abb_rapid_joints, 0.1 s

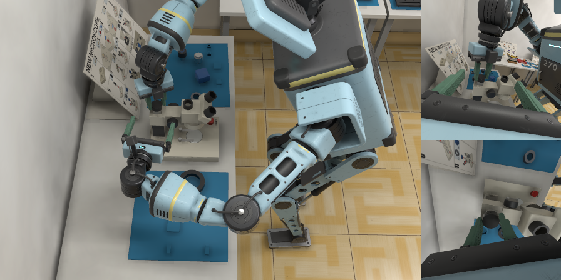R joints 139 -7 -122 65 -54 71 127, 545 53 220, 1 -1 -100, -93 -38 0, 35. L joints 90 48 -64 76 -23 77 -87, 542 183 291, -18 -98 -9, -98 18 0, 110. Torso joints 410. Base. Camera 370 1084 1585, 0 -55 -84, -100 -1 1
T_ROB_R: MoveAbsJ [138.7,-6.7,-122.3,65.5,-53.8,71.0,127.2], vmax, fine, tool0;
T_ROB_R: g_MoveTo 35.0;
T_ROB_L: MoveAbsJ [90.4,48.3,-63.7,75.9,-23.4,77.1,-87.1], vmax, fine, tool0;
T_ROB_L: g_MoveTo 109.9;
Set_torso [410.0];
Set_base [0.0,0.0,0.0];

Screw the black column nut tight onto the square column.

T_ROB_R: MoveAbsJ [138.7,-6.7,-122.3,65.5,-53.7,71.0,127.6], vmax, fine, tool0;
T_ROB_R: g_MoveTo 46.0;
Set_base [-0.1,0.1,0.0];
